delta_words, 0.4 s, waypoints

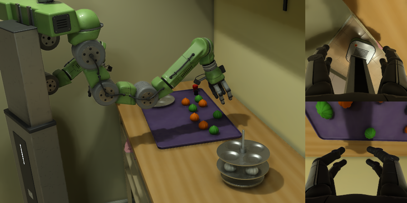R 267 684 1664, 36 93 8, -24 1 97, 52, tips 19 -34 147, 18 34 147, -18 34 146, -18 -34 146. L -303 762 1958, 0 100 0, 83 0 -56, 126, tips 18 74 147, 18 -74 147, -18 -74 147, -18 74 147. Base. Camera 1663, -2 38 92, 100 6 0

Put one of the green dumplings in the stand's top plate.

R left 2 down 48 away 56 tipaway 1 ccw 1t500501500i500499500m500500500r500501500 L tipaway 0 B500500500
